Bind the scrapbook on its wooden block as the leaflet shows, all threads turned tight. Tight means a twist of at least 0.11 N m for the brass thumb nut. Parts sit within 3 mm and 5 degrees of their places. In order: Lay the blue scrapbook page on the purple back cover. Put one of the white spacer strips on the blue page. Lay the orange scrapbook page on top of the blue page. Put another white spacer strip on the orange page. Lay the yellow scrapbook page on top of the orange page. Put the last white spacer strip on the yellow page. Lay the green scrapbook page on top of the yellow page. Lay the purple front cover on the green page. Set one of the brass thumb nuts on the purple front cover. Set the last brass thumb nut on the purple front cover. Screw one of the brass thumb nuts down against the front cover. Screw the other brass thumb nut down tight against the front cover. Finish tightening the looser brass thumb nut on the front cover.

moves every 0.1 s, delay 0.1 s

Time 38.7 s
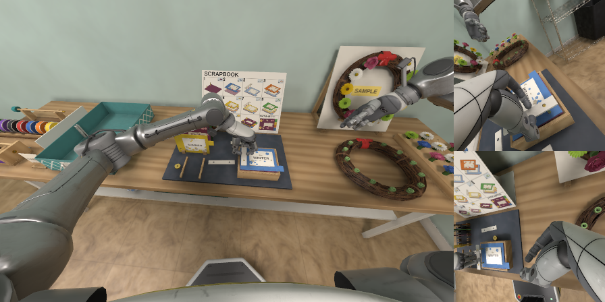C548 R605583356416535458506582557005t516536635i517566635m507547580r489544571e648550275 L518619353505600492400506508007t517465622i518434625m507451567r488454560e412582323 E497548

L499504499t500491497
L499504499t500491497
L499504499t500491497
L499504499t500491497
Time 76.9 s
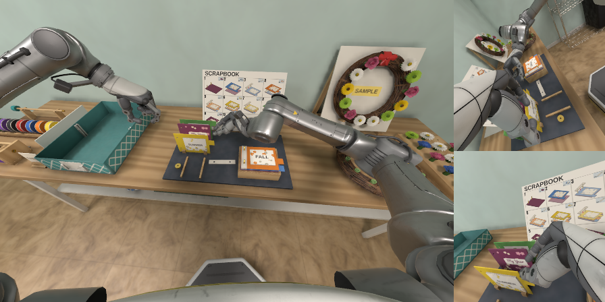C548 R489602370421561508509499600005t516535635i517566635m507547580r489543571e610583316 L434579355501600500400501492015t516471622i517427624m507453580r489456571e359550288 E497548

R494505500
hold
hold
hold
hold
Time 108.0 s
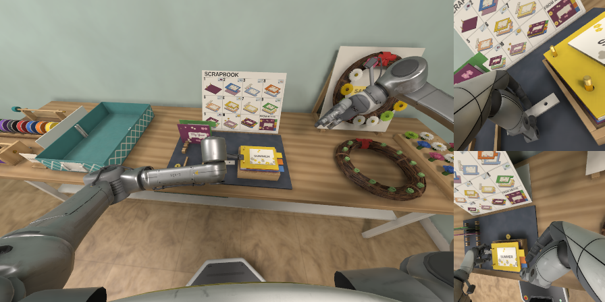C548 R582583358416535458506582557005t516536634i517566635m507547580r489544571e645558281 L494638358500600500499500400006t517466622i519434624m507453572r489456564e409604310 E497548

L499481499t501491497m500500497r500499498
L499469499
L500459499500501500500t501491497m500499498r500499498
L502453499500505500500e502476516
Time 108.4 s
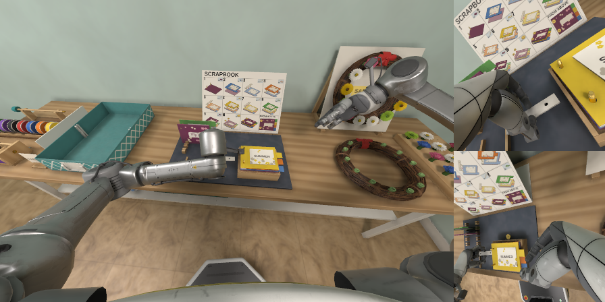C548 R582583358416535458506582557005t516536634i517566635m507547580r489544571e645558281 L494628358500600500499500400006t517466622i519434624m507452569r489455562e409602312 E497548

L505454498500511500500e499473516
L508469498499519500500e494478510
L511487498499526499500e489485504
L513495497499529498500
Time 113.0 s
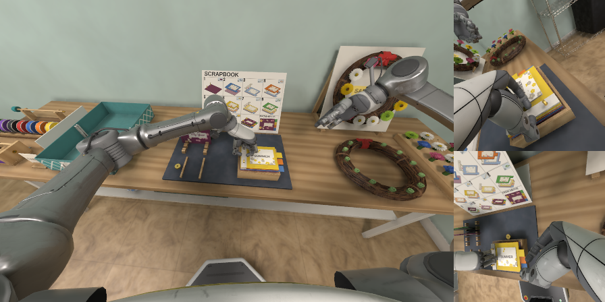C548 R582583358416535458506582557005t516536634i517566635m507547580r489544571e645558281 L518621354501600495400502509007t517466622i518434624m507452568r489453560e414581324 E497548

Lt500502500i500499500
Lt500503500i500496500m500501503r500501503
Lt499505500i499494500m500501506r500501506
Lm500500506r500501507
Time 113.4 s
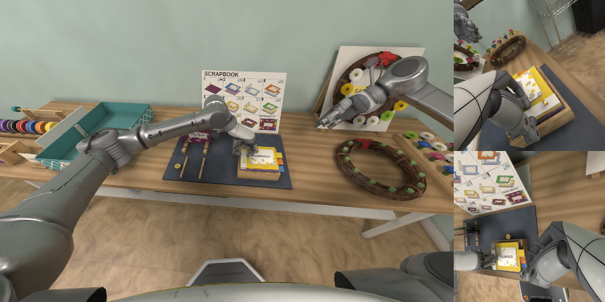C548 R582583358416535458506582557005t516536634i517566635m507547580r489544571e645558281 L518621354501600495400502509010t517468622i519431624m507452570r489455562e414581324 E497548

Lm500500507r500501506
Lm500500506r500501505
Li500500499
Lr500500502
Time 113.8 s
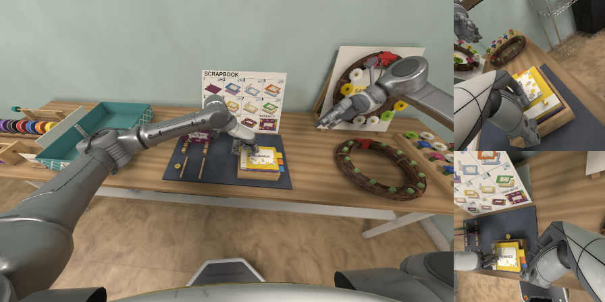C548 R582583358416535458506582557005t516536634i517566635m507547580r489544571e645558281 L518621354501600495400502509015t516471622i518427624m507453579r489457570e414581324 E497548

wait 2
L499498499
L499491499
L498482498
L489471496500499500500
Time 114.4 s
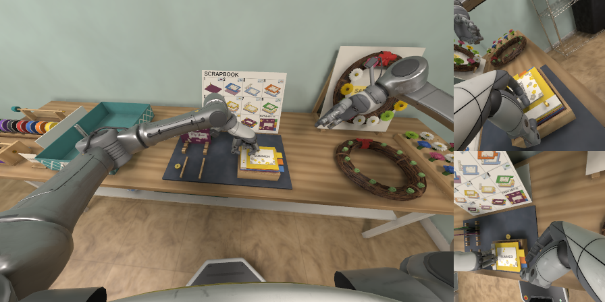C548 R582583358416535458506582557005t516536634i517566635m507547580r489544571e645558281 L518619354501600495400502509015t516471622i518427623m507453580r489456571e414580324 E497548

R497499499501500500500 L477462495501498500500
R488500503504500500500 L464457493502497500500
R476502508508501500500 L455457491502496501500
R461505514514501500500 L449459491502496501500
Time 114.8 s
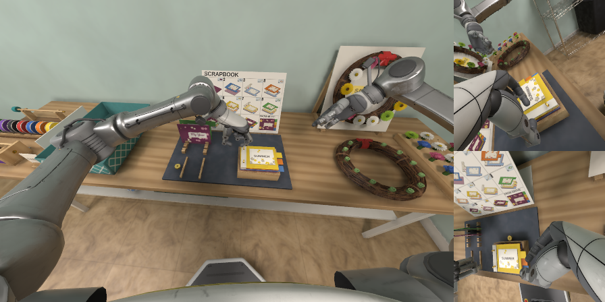C548 R579584360416537459505580560005t516536634i517566635m507547580r489544571e645559281 L507603352501600498400501506015t516471622i518427623m507453580r489456571e405573324 E497548

R449508519518501500500 L446462493501496501500
R443510522520501500500 L443469496500497501500
R441510523521501500500 L440476499500497501500
R441510522522502500500 L437483502500497500500
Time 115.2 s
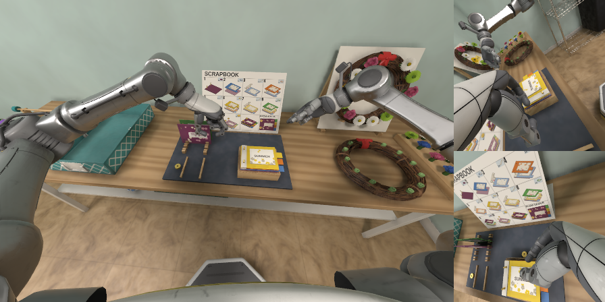C548 R558588369416546470506562579005t516536634i517566635m507547580r489544571e641566287 L484589350500600500400500500015t516471622i518427623m507453580r489456571e386563316 E497548

R440509522522502500500 L435487504499497500500
R441510522522502500500 L434490505499497501500
R441510523522502500500 L435490505499497501500
R441511523522502500500 L437490505e474486470
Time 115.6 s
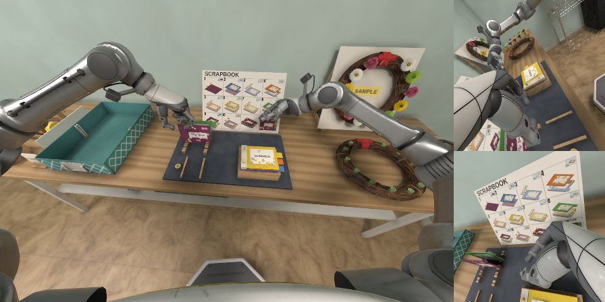C548 R534593380416553487507534594005t516536634i517566635m507547580r489544571e633574297 L457583353500600500400500495015t516471622i518427623m507453580r489456571e370558302 E497548

R442511522521502500500 L442491504500498500500
R444512520519501500500 L456493503
R448513517516501500500 L473495502
R457516512511502500500 L488498501499499501500
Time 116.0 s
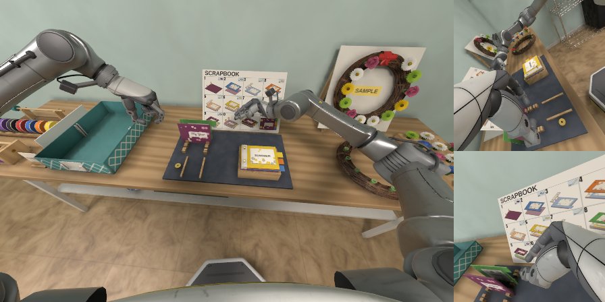C548 R509597390416555503508506600005t516536634i517566635m507547580r489544571e620582309 L436579355501600501400501493015t516471622i518427623m507453580r489456571e360553290 E497548

R467517507506502500500
R475515503
R481512501
R490507500
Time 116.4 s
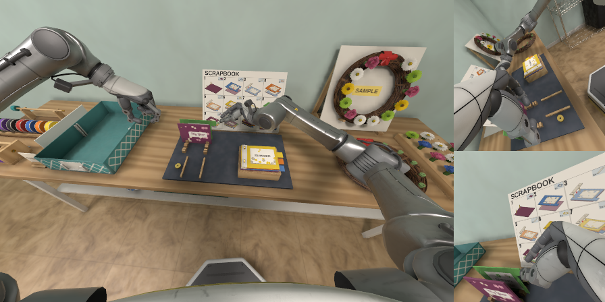C548 R495604394416554509509499600005t516536634i517566635m507547580r489544571e607589314 L433579355500600500400500492015t516471622i518427623m507453580r489456571e359552288 E497548

R497502499
R501499499500500500500
R501499499
hold
hold
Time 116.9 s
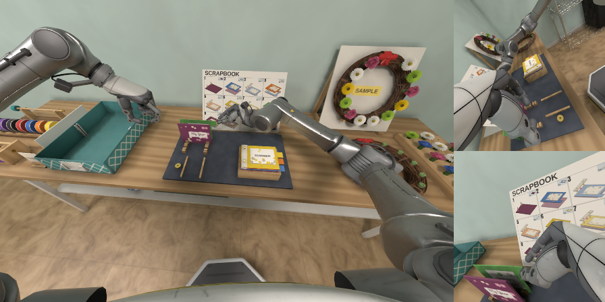C548 R494606394416554509509498600005t516536634i517566635m507547580r489544571e605591315 L434579355500600500400500492015t516471622i518427623m507453580r489456571e359552288 E497548

hold
hold
R502499499 L502499498
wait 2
L501499499
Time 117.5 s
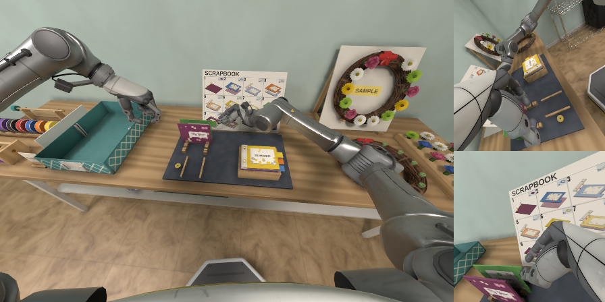C548 R494606394416554509509499600005t516536634i517566635m507547580r489544571e605591315 L434579355500600500400500492015t516471622i518427623m507453580r489456571e359552288 E497548

hold
Lt500500501i500498502m500500501
Lt498506506i500490508m499500512
Lt496520512i501475513m498491534
Lt494532510i505467509m499460550
Lt495530504i505473502m500444541
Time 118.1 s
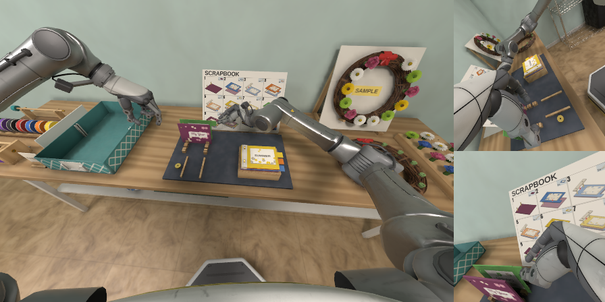C548 R494606394416554509509499600005t516536634i517566635m507547580r489544571e605591315 L434579355500600500400500492039t513484632i518408635m506450605r489456571e359552289 E497548

Li507487499m502452519
Li504495499m501473502
Lt499504499m501486500
Lm500492500
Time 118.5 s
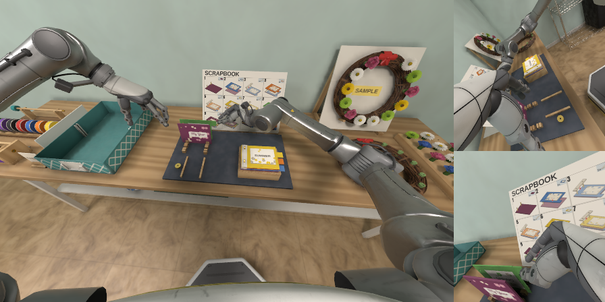C548 R494606394416554509509499600005t516536634i517566635m507547580r489544571e605591315 L434579355500600500400500492101t509508633i525388635m507394635r489456571e359552289 E497548

hold
R497500499
R492503499
R488506500
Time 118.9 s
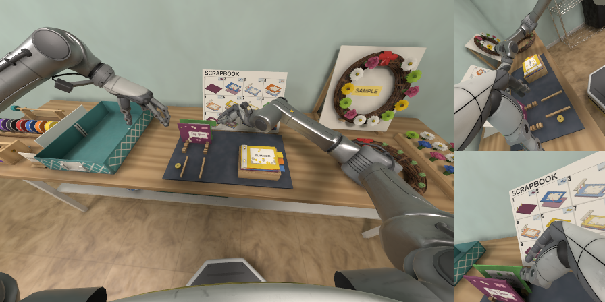C548 R493606394416554509509498600005t516536634i517566635m507547580r489544571e605591315 L434579355500600500400500492104t509510633i525387635m507388635r489456571e359552289 E497548

R487507500
R488506500
R489506500
R492505500
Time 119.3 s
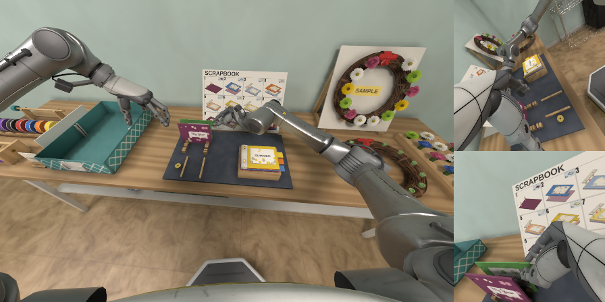C548 R487609395416554509509499600005t516536634i517566635m507547580r489544571e600593317 L434579355500600500400500492104t509510633i525387635m507388635r489456571e359552289 E497548

hold
hold
hold
Rt500503500i500497500
Rt501504500i501496500
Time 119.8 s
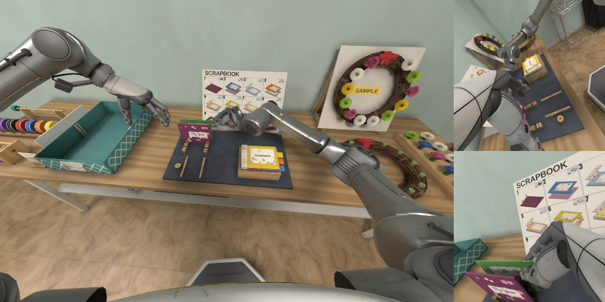C548 R486610395416554509509499600004t516536634i517566635m507547580r489544571e598594317 L434579355500600500400500492104t509510633i525387635m507388635r489456571e359552289 E497548

Rt501504500i501495500
Rt501504500i501495500
Rt500504500i500496500
Ri500495500
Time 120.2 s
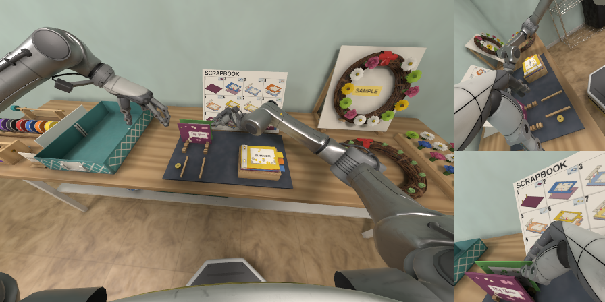C548 R486610395416554509509499600000t517541634i518560636m507547580r489544571e598594317 L434579355500600500400500492104t509510633i525387635m507388635r489456571e359552288 E497548

Rt500504500i500496500
Rt500503499i501496499
Rt501511496i502489495m500500497r500500498
Rt502519492i504482491r500500497
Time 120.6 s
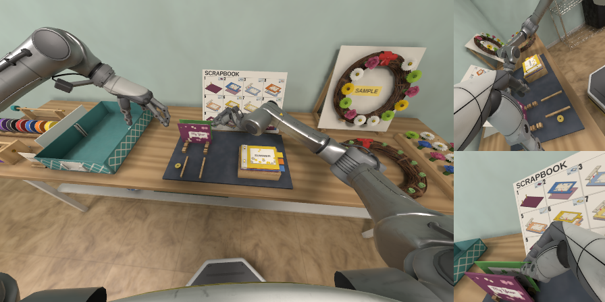C548 R486610395416554509509498600000t517542635i518558636m507547580r489544571e598594317 L434579355500600500400500492104t509510633i525387635m507388635r489456571e359552289 E497548

Rt502521491i504480490m500500496r500500497
Rt502520492m500500497r500500497
R501498499500500500500t503520492m500500497r500500497
Rt503520492i503481492m500500497r500500497
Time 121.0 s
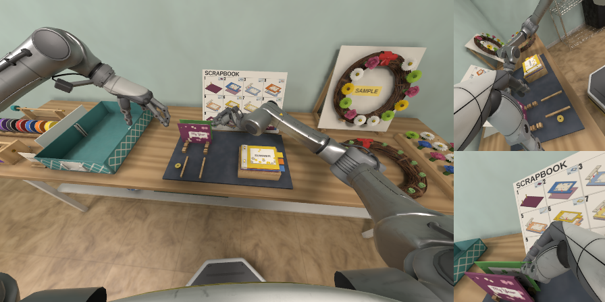C548 R486610395416554509510499600000t517543634i518556635m507547576r489544567e598594317 L434579355500600500400500492104t509510633i525387635m507388635r489456571e359552289 E497548

Rt503520491m500500497r500500497
R500499498t503520492i504482492m500500497r500501497
Rt503521492m500500497r500501497
Rt503521492m500500497r500501497
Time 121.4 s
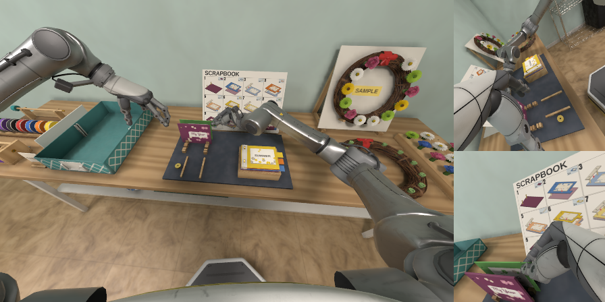C548 R486610395416554509510499600000t517543634i518556635m507547572r489544564e598594317 L434579355500600500400500492104t509510633i525387635m507388635r489456571e359552288 E497548

R501493499t503521491m500500497
R501481499t503521491m500501498r500501498
R509466498t503521491m500501498
R521453497t503521491r500502499
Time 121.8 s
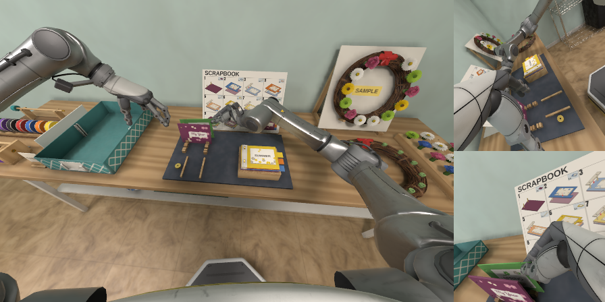C548 R486605395416554509510499600000t517543634i518556635m507548569r489545561e598593318 L434579355500600500400500492104t509510633i525387635m507388635r489456571e359552288 E497548

R532444496t503521491
R537442495t503521491
R540446493495500500500t503521491e527468494
R544458490488500500500t503521492
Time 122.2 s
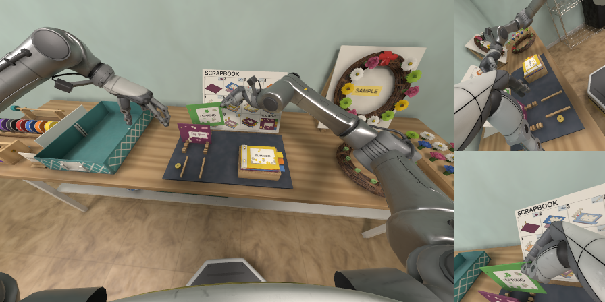C548 R500582393417554509510499599000t517543634i518556635m507549568r489547560e609580318 L434579355500600500400500492104t509510633i525387635m507388635r489456571e359552288 E497548

R544476487481501501500t503521492
R540499484474501501500t503521491
R536514483470501501500t503521491
R534519483469502500500t503521491
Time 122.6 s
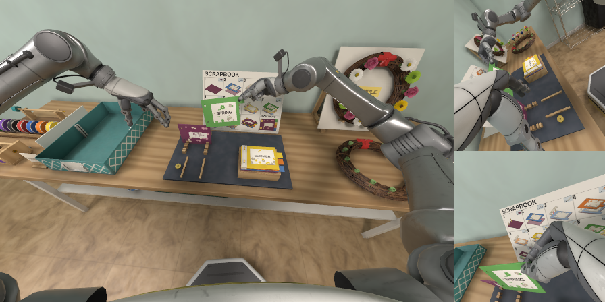C548 R517577387416554494512530595000t517543634i518556635m507549568r489547560e619570314 L434580355500600500400500492104t509510633i525387635m507388635r489456571e359553289 E497548

R534519483470502500500t503521491
R534519482470502500500t503521491
R534520481469502500500t503521491
R534521482469502500500t503521491
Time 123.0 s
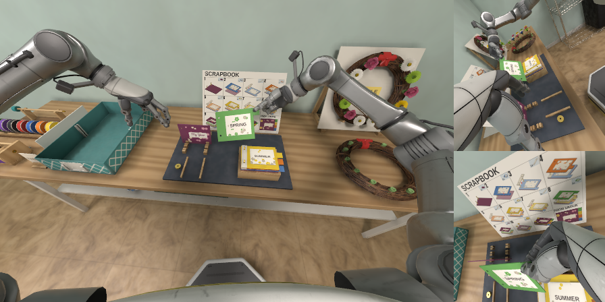C548 R531584379415546474515568572000t517543634i518556635m507549568r489547560e624569309 L434580355500600500400500492104t509510633i525387635m507388635r489456571e359553288 E497548

R533521482469501501500t503521491
R534521482469501501500t503521491
R534521481469502500500t503521491 L500499499
R534521481469502500500t503521491
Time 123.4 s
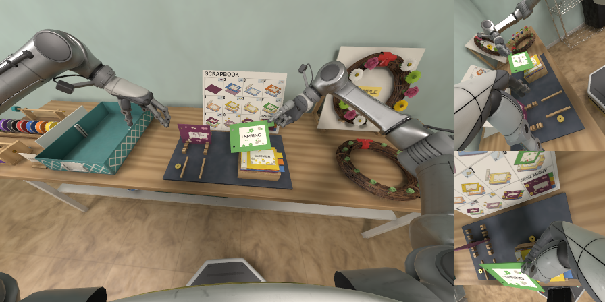C548 R545593371413530460516592535000t517543634i518556635m507549568r489547560e626571306 L434580355500600500400500492104t509510633i525387635m507388635r489456571e359553288 E497548

R529523483473501500500t503521491
R522527487480501500500t503521491
R513527492488500500500t503521491
R505524496t503521491
